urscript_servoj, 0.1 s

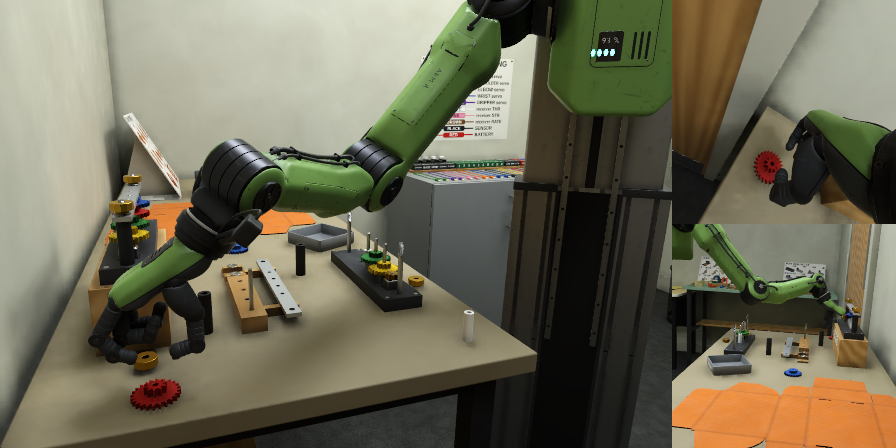R joints 24 29 76 -76 48, 571 -457 36, 0 0 -100, 59 -81 0, 19, tips 17 23 106, 17 70 108, 7 44 75, -10 40 66. Torso joints 715. Base. Camera 939 -96 312, -90 -37 -24, -38 93 0
servoj([0.4225, 0.5059, 1.3259, -1.3319, 0.8296])
rq_move(205)
set_thumb([0.017, 0.023, 0.106])
set_index([0.017, 0.070, 0.108])
set_middle([0.007, 0.044, 0.075])
set_ring([-0.010, 0.040, 0.066])
set_torso([0.715])
set_base([0.000, 0.000, 0.0000])

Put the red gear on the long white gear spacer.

servoj([0.4233, 0.5060, 1.3225, -1.3265, 0.8262])
set_thumb([0.017, 0.023, 0.107])
set_ring([-0.010, 0.041, 0.065])
set_base([0.000, 0.000, -0.0001])
